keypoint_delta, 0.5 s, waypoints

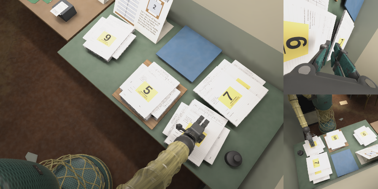R 237 1006 225, 54 61 58, 42 -79 45, 13. Base. Camera 1160, -6 93 35, 100 7 0

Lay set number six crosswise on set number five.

R475545445481511500471534492
